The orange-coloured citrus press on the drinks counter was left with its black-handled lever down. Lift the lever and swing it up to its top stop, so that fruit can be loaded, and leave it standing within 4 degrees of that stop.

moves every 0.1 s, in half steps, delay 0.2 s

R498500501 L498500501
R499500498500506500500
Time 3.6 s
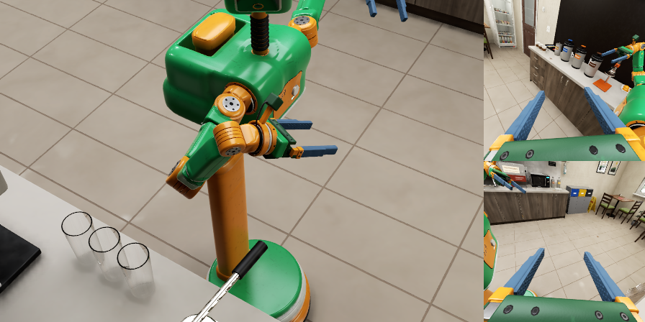C547 R532734482578545543550496413080e460749469 L585734585508533406408467481080e544750650

R496502489500516500500
R494502480502524500500
R493502476502532500500e426454550
R494502474502538500500
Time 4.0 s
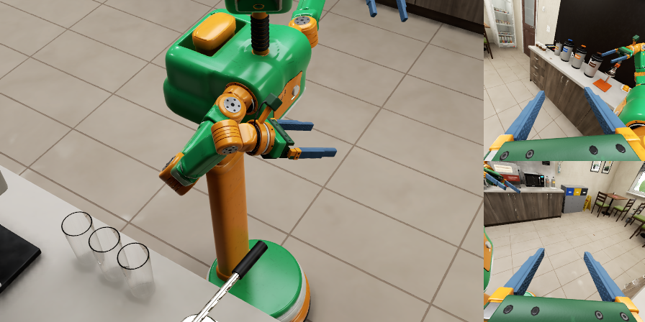C547 R532734479582545535540496409080e453746473 L585734585508533406408467481080e544750650

R494504474502540500500
R494504474502538500500
R494504474504538501500
R494506474504536501500
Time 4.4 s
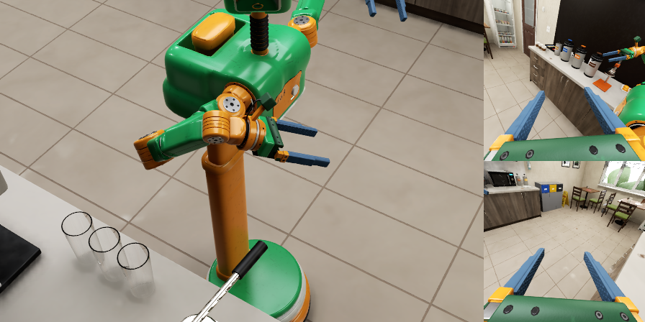C547 R531735475588545514516498401080e443740481 L584734585508533406408467481080e544750650

R492506473501536502500
R491506475501538502500
R491506477502538500500 L500500500
R489508477504536501500
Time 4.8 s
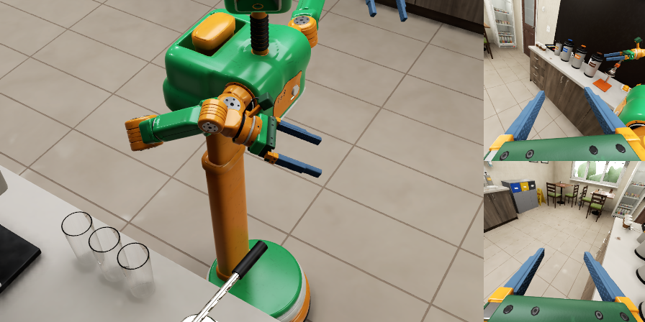C547 R530736468588546486484500401080e436734493 L584734585508533406408467481080e544750650

R489508477504536501500
R491508477502536500500e499468537
R489510477502538500500e504472528
R487510478504538501500e507472522
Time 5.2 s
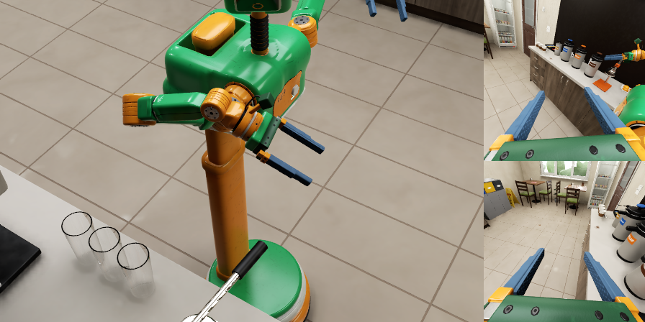C547 R528738464581547466461502408080e435728500 L584734585508533406408467481080e544750650

R487510478504536501500e512470519
R487512478504538501500e517468514
R487512478504538501500e520468509
R486512480504536501500e524470502
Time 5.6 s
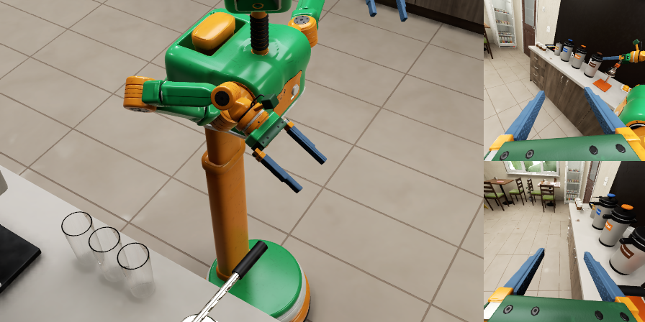C547 R525740459568549446436503423080e436722506 L584734585508533406408467481080e543750650

R486514480504538501500e528470494
R484516482504538501500e533470489
R482516481504538501500e536470486
R482514481504538501500e540472481
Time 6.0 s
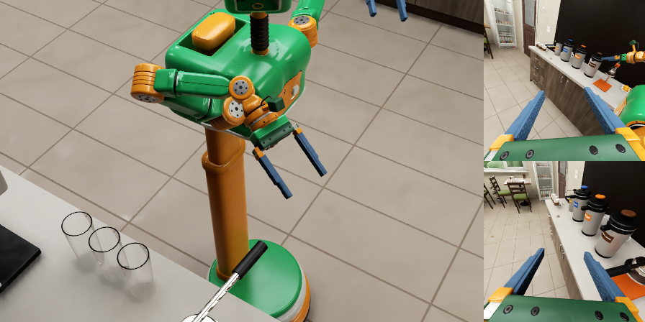C547 R522743454547551428415504447080e443713506 L585734585508533406408467480080e544750650

R482516481504538501500e544474478
R481518483504538501500e549476477
R481518485502538500500e549480475
R479518485502538500500e552484473
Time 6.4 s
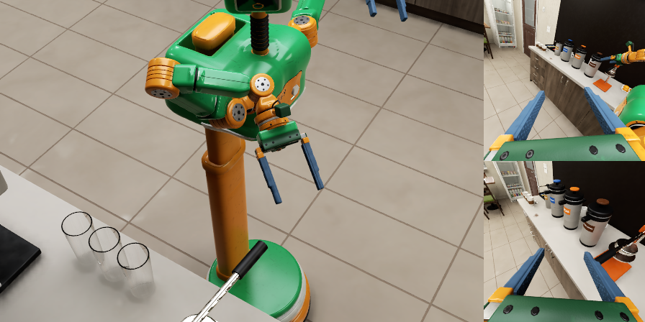C547 R518746451524553419404504474080e453707501 L585734585508533406408467480080e544750650

R479518485504538501500e552490471
R478520487504538501500e553494469
R478520489504536501500e551500469
R476520488501538502500e549504468
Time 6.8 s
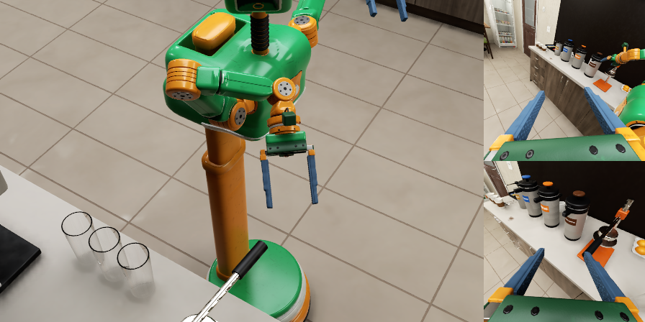C547 R515749448503554416400504499080e462705496 L585734585508533406408467480080e544750650

R476522488501538502500e549510466
R476522490504538501500e545516467
R476522490504538501500e541520467
R475522492502538500500e539518472
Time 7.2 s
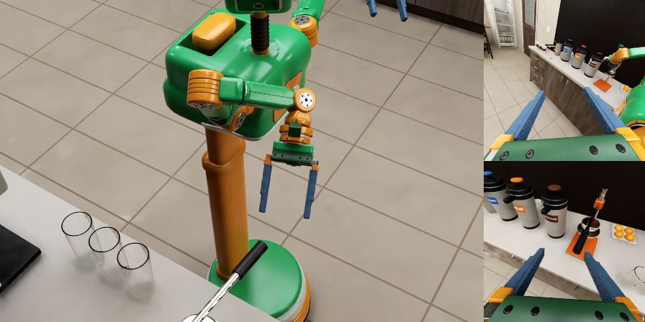C547 R511754446479556420404502527080e473706490 L585734585508533406408467480080e544750650

R475522492501536502500e539512484
R479520495501532502500
R482514498502524500500
R488508499500514498500
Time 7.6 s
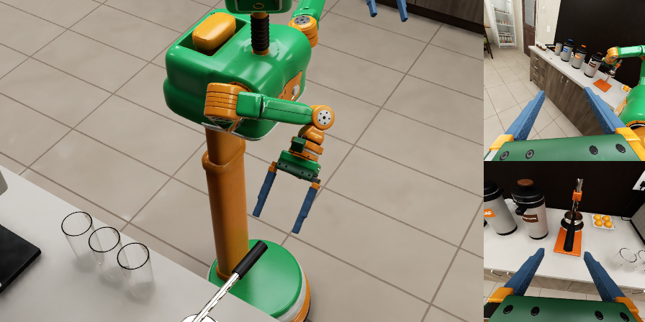C547 R506758444457557430415500552080e482709484 L585734585508533406408467480080e543750650

hold
hold
R498500500500500500500
hold
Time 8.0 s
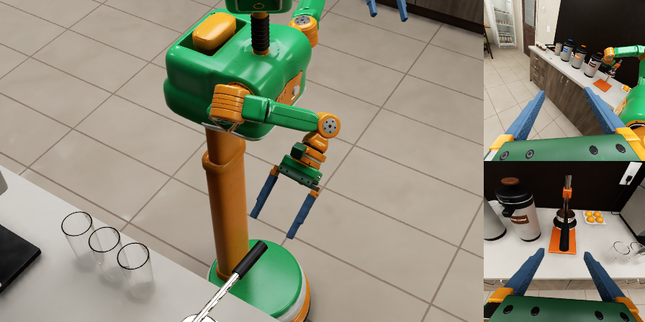C547 R504760444451557435420500560080e485710483 L585734585508533406408467481080e543750650

hold
R487508487
R469520464500498500500
R458532451
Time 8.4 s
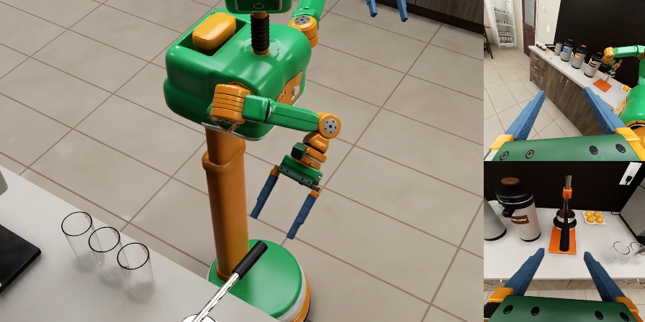C547 R504760443451557435420500560080e485710483 L585734585508533406408467481080e544750650

R455542446500498500460
R467540459500498500460
R479526476500500500460
R490512489498500501460
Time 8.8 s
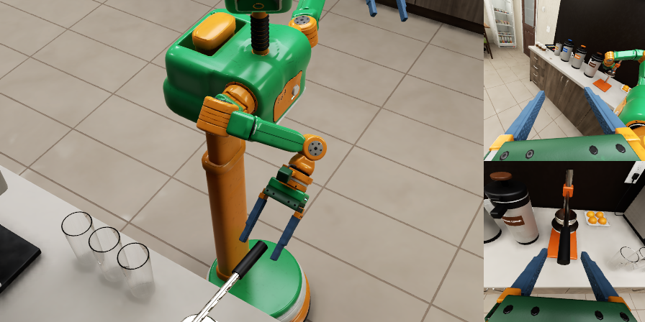C547 R496768433451558435420500560057e479715479 L585734585508533406408467481080e544750650

R496504499498498501472
hold
hold
R496500499
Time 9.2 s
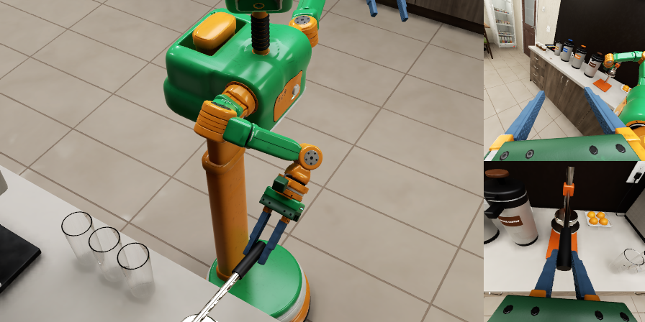C547 R495770431451557434420500560026e477717477 L585734585508533406408467481080e544750650

R496480499498500501500
R495456497495500503500
R492424492490500506500
R487400487485500511500
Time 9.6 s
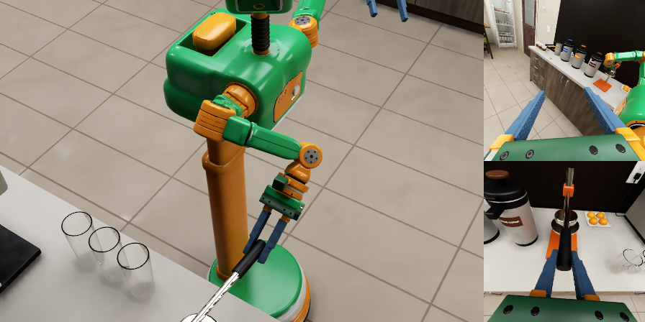C547 R495767431451558435420500560026e477716478 L585734585508533406408467481080e544750650

R482390479483500512500
R477394474481500512500
R473396467481498512500
R470398462483500512500
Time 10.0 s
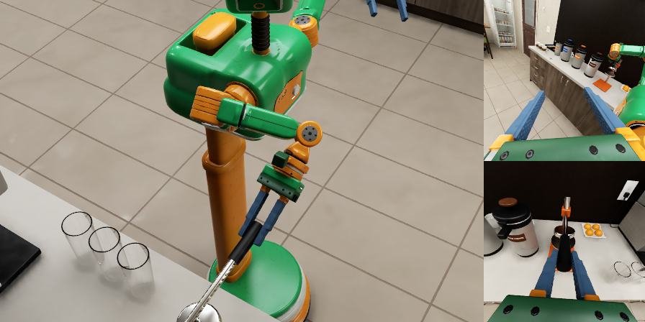C547 R493747428448551431420500560026e475711483 L585734586508533406408467481080e543750650

R465400457483500512500
R460404451483498512500e496500501
R457408447480498514500e496508493
R454414444480500514500e502508490
